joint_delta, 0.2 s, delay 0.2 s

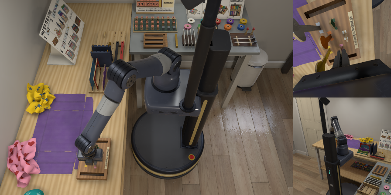R joints -54 64 62 0 53 -39, 395 463 73, 1 1 -100, -100 -5 -1, 3. Torso joints 579. Base. Camera 104 876 1293, 4 -56 -83, -100 -7 0

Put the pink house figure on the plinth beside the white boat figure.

R500503501500496500497 B500500500
